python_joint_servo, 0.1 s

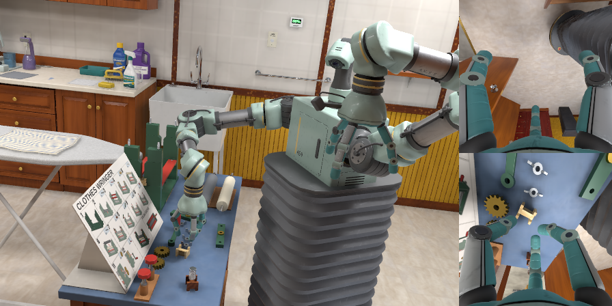R joints 78 27 -98 106 -134 96 92, 443 -89 84, 0 0 -100, -77 64 0, 31, tips 0 -43 149, 11 7 146, -12 7 147. L joints 14 130 13 108 -87 125 -112, 271 410 528, 0 0 -100, 0 -100 0, 142, tips 0 82 147, 71 -41 147, -71 -41 147. Torso joints 427. Base. Camera 848 1089 840, -38 -86 -35, -93 37 9
right.servo_j([1.358, 0.468, -1.712, 1.854, -2.331, 1.680, 1.601])
right.gripper.move(0.031)
right.move_thumb(0.000, -0.043, 0.149)
right.move_index(0.011, 0.007, 0.146)
right.move_middle(-0.012, 0.007, 0.147)
left.servo_j([0.249, 2.273, 0.219, 1.888, -1.518, 2.188, -1.952])
left.gripper.move(0.142)
left.move_thumb(0.000, 0.082, 0.147)
left.move_index(0.071, -0.041, 0.147)
left.move_middle(-0.071, -0.041, 0.147)
torso.move(0.427)
base.move(0.000, 0.000, 0.000)

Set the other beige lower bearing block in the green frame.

right.servo_j([1.310, 0.458, -1.726, 1.812, -2.359, 1.640, 1.598])
right.gripper.move(0.035)
right.move_thumb(0.000, -0.050, 0.148)
right.move_index(0.012, 0.007, 0.146)
right.move_middle(-0.012, 0.007, 0.146)
